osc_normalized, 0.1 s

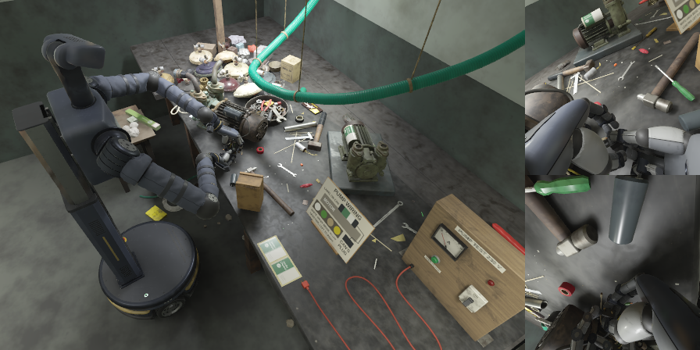R 567 -49 818, 90 44 2, 0 4 -100, 9, tips 15 35 124, 23 59 125, 6 58 125, -10 43 56, -22 42 51. L 570 -45 823, -6 -22 -97, -90 43 -5, 35, tips 16 -22 124, 23 -72 125, 6 -72 126, -10 -40 66, -22 -39 60. Base. Camera 33 -1117 1932, 37 57 -73, 83 -55 0

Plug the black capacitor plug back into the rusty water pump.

[0.000, 0.000, 0.000, 0.000, 0.000, 0.000, 1.00, 0.000, 0.000, 0.000, 0.000, 0.000, 0.000, 0.000, 0.000, 0.000, 0.000, 0.000, 0.000, 0.000, 0.000, 0.000, 0.003, 0.000, 0.000, -0.004, 0.022, 0.010, 0.28, 0.000, 0.000, 0.000, 0.000, 0.000, 0.000, 0.000, 0.000, 0.000, 0.000, 0.000, 0.000, 0.000, 0.000, 0.000, 0.000, 0.000, 0.000]
